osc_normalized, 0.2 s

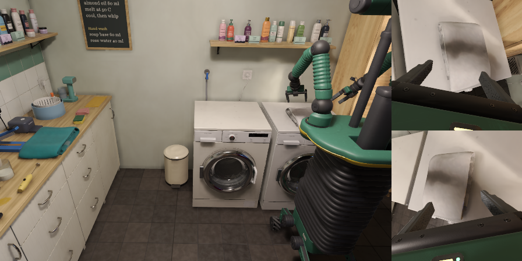R 506 -152 181, 41 42 -81, 39 -88 -26, 110. L 505 138 184, 42 -41 -81, -39 -89 25, 110. Base. Camera -1231 908 869, 87 -1 -48, 0 -100 2

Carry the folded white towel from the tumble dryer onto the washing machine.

[0.000, 0.012, 0.001, 0.000, 0.000, 0.000, -1.00, 0.001, 0.011, -0.001, 0.000, 0.000, 0.000, -1.00, -0.004, -0.010, -0.001]
